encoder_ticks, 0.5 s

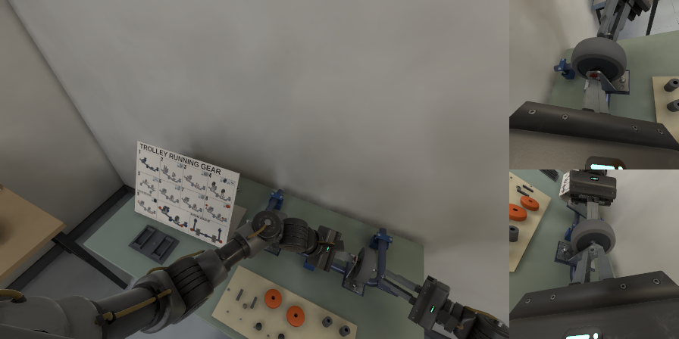R joints 35 66 -109 97 38 23 0, 402 -313 149, 58 77 -27, 61 -19 77, 14. L joints 27 -8 -43 67 -49 -27 155, 450 -215 136, 7 -82 -56, -83 26 -49, 0. Torso joints 926. Base. Camera 130 13 816, 68 10 -73, 15 -99 0
2450,2801,812,3147,2479,2315,2046,14,2354,1954,1562,2810,1492,1740,3817,0,926,0,0,2048

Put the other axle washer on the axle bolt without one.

2448,2766,830,3084,2476,2332,2076,12,2354,1952,1561,2809,1493,1741,3816,0,926,0,0,2048
